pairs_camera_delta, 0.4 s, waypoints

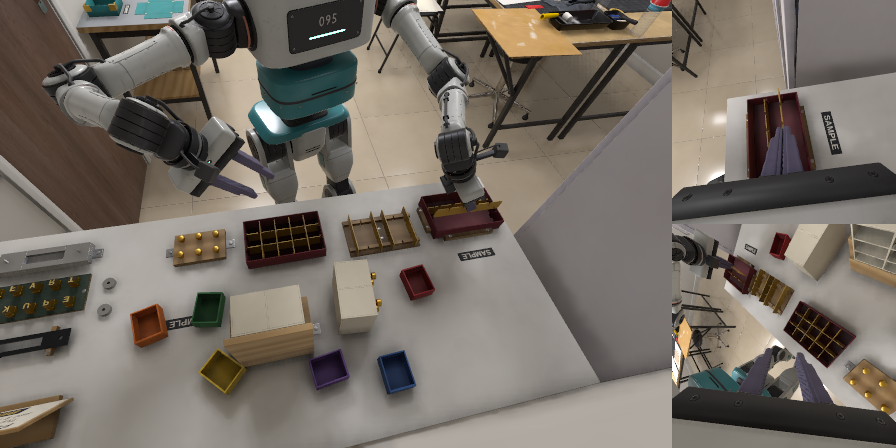R -160 -85 677, 42 18 89, -68 71 18, 44. L 350 -49 856, 45 41 79, 20 82 -54, 1. Base. Camera 744, 5 -56 -83

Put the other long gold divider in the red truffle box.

R: position x=+0 y=+0 z=+0 rotation rx=+0.0 ry=+0.0 rz=+0.0 | L: position x=+0 y=+5 z=+8 grip=-1 | base forward=+0 left=+0 turn_left=+0.0
